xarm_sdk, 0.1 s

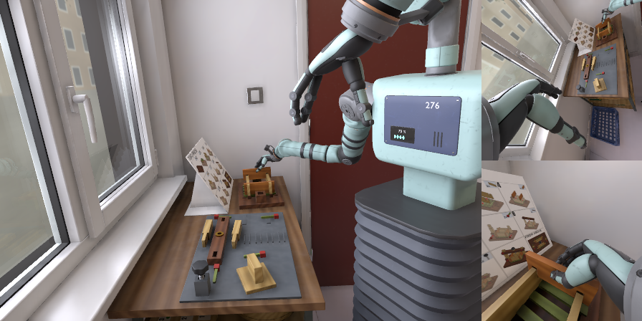R 115 -786 112, 61 -21 -77, -29 -96 2, 6, tips 15 31 103, 19 50 104, 4 49 103. L 479 138 494, 0 0 -100, -34 94 0, 81, tips 13 10 103, 18 -89 104, 3 -90 105. Base. Camera 772 461 557, -40 -88 -27, -90 43 -8
right.set_servo_cartesian([115.1, -786.3, 112.3, 178.2, -40.0, -15.9])
right.set_gripper_position(67)
right.move_thumb(15.2, 30.6, 103.0)
right.move_index(19.1, 50.4, 103.9)
right.move_middle(3.8, 48.7, 102.6)
left.set_servo_cartesian([479.1, 138.4, 494.1, 179.9, -0.1, -160.1])
left.set_gripper_position(850)
left.move_thumb(12.7, 10.3, 103.3)
left.move_index(17.8, -89.0, 104.3)
left.move_middle(3.4, -89.5, 105.2)
base.move(0.0, 0.0, 0.0)

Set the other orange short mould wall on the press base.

right.set_servo_cartesian([115.0, -785.5, 111.0, 178.3, -39.9, -16.0])
right.set_gripper_position(0)
right.move_thumb(14.9, 46.8, 96.4)
right.move_index(18.2, 41.7, 100.4)
right.move_middle(4.1, 40.1, 98.4)
left.set_servo_cartesian([479.0, 138.3, 494.1, 179.9, -0.1, -160.1])
